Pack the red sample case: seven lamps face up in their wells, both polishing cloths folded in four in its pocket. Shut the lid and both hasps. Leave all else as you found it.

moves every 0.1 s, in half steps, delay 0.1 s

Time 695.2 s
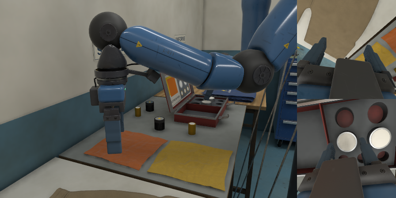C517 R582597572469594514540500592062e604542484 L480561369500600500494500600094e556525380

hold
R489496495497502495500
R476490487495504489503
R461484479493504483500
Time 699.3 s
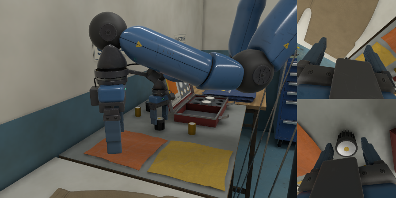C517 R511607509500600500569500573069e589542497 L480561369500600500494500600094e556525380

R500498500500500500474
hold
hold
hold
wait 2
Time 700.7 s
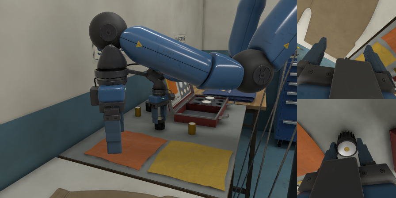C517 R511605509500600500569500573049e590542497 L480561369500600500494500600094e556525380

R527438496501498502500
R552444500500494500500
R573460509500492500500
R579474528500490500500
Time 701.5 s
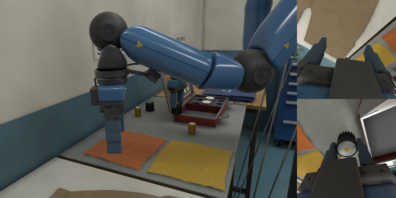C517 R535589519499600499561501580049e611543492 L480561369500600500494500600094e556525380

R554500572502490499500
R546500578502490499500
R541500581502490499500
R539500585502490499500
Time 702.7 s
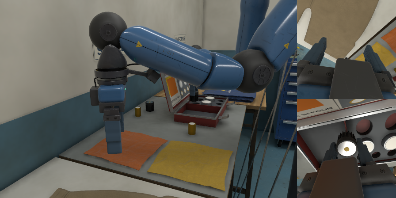C517 R564590571499600499546501589049e600543502 L480561369500600500494500600094e556525380

R537502584502498499500
R537504584
R534506582
R529512572
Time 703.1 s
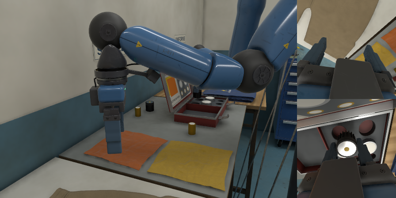C517 R573591589500600499545501589049e597540516 L480561369500600500494500600094e556525380

R523518557
R514520534
R506518515
R503512505
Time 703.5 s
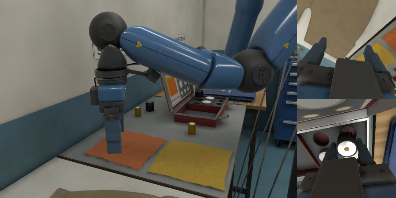C517 R577595600500600500545500589049e597538522 L480561369500600500494500600094e556525380

hold
R499498498
hold
hold
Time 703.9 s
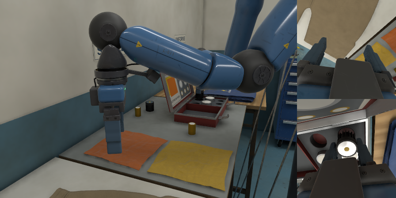C517 R577596600500600500545500589049e597538522 L480561369500600500494500600094e556525380

hold
R500500500
R500502500500498500500
R501506502
R501508502
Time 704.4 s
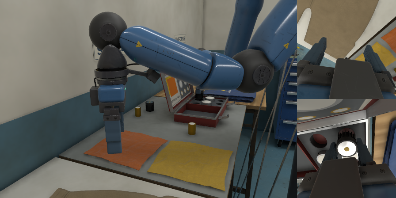C517 R577597600500600500544500590049e597538523 L480561369500600500494500600094e556525380

R500508500
R500510500
R502512499
R500510500
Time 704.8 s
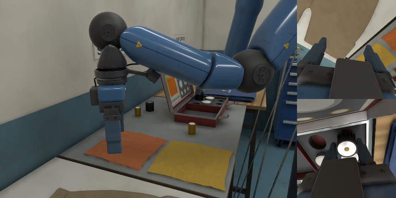C517 R577599600500600500544500590049e597538523 L480561369500600500494500600094e556525380

R500510500
R500510500
R502510499
R500508500
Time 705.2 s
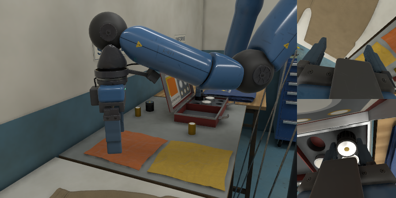C517 R577602600500600500544500590049e597538523 L480561369500600500494500600094e556525380

R500510500
R500510500
R500510500
R500508500
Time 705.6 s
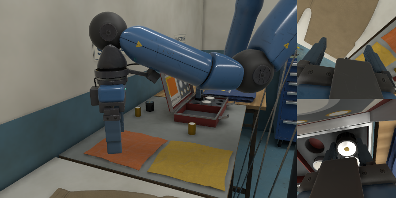C517 R577604600500600500544500590049e596538523 L480561369500600500494500600094e556525380

R500506500
R500504497
hold
hold
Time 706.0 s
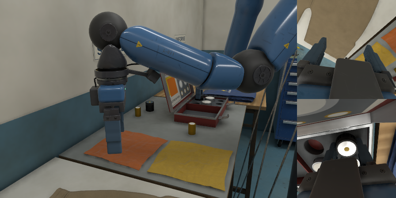C517 R577605600500600500544500590049e596538523 L480561369500600500494500600094e556525380

R500500500500500500500
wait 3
R500500500500500500510
R500500500500500500506
hold
hold
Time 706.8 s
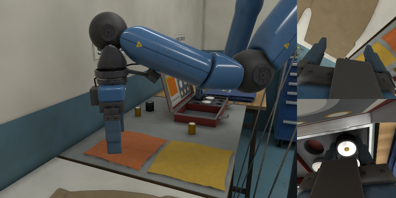C517 R577605600500600500544500590054e596538523 L480561369500600500494500600094e556525380

hold
R500496500
R502490499
R500478497
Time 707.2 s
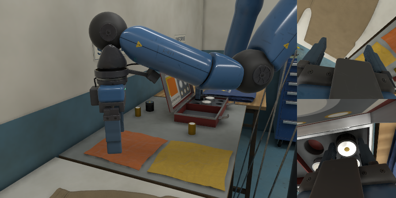C517 R577604600500600500544500590055e596538523 L480561369500600500494500600094e556525380

R500468500498500501500
R500466500
R500468500
R500480500
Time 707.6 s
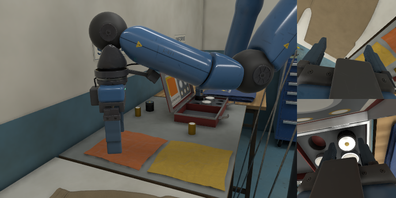C517 R577598600499600500544501590055e597538523 L480561369500600500494500600094e556525380

R500492500
hold
hold
R496494488
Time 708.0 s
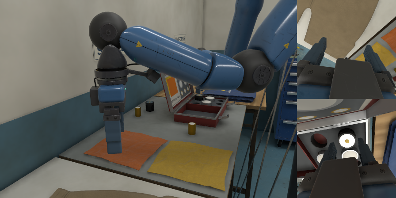C517 R577596600499600499544501590055e597538523 L480561369500600500494500600094e556525380

R490488473
R481482452502502499500
R472476436502506499500
R467480426500506500500
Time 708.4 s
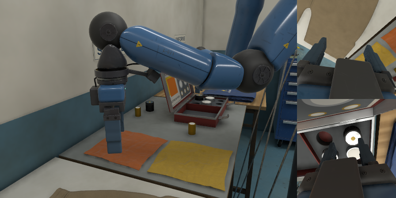C517 R574593592500600500545500589055e597541514 L480561369500600500494500600094e556525380

R465486419500506500500
R464490418500508500500
R464494418497510500500
R464496418497512500500
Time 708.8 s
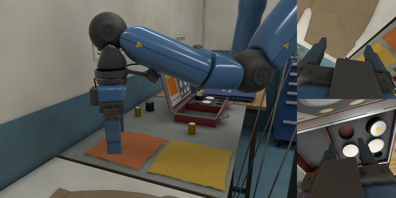C517 R566590575500600501551499586055e600543502 L480561369500600500494500600094e556525380

R462498419497514500500
R461498417497514500500
R461498417499516498500
R459500419500518500500
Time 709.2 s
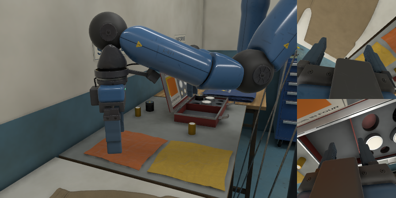C517 R557589557502600500559499580055e605543494 L480561369500600500494500600094e556525380

R458500420498518501500
R459500421500520503500
R458502420500522503500
R456500421500526503500
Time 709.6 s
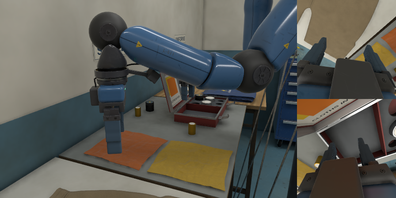C517 R548589539501600500571499571055e610543490 L480561369500600500494500600094e556525380

R453500423500528503500
R445502426500530503500
R440502432502532503500
R432502443505534504500
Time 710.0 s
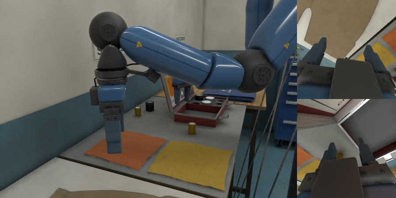C517 R537589522500600501584499554055e609543493 L480561369500600500494500600094e556525380

R425500453506534505500
R427502466506534505500
R432502480506534505500
R440502496507534503500
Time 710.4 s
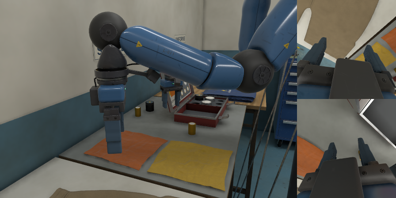C517 R521590513498600507595499530055e599543496 L480561369500600500494500600094e556525380

R448502513507534503500
R451502528507534503500
R451502535508534501500
R449504542508534501500
